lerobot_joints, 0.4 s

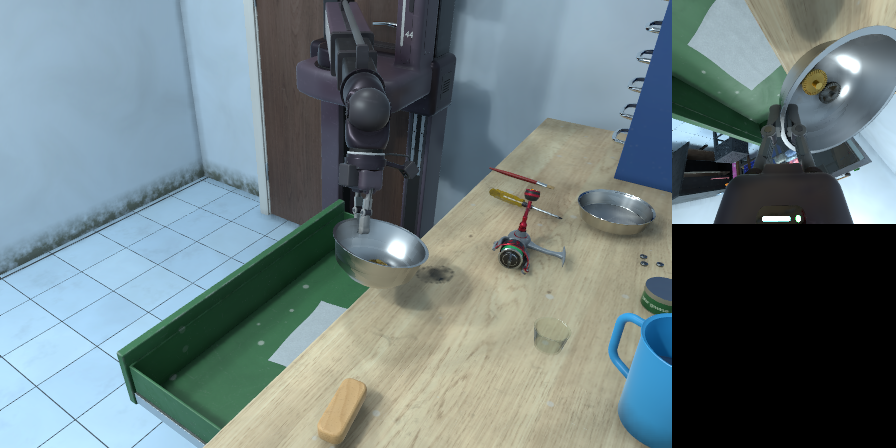R joints -38 114 106 -4 -67 65, 667 469 912, 34 18 -92, 38 87 31, 4. Torso joints 592. Camera 1321 877 1395, -69 -49 -53, -58 82 0
{"j1.pos": -38.2, "j2.pos": 113.6, "j3.pos": 105.9, "j4.pos": -4.2, "j5.pos": -67.4, "j6.pos": 64.7, "grip.pos": 6, "t1.pos": 592.4}

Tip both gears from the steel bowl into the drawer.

{"j1.pos": -35.5, "j2.pos": 102.3, "j3.pos": 94.8, "j4.pos": -16.4, "j5.pos": -61.4, "j6.pos": 58.6, "grip.pos": 0, "t1.pos": 592.4}
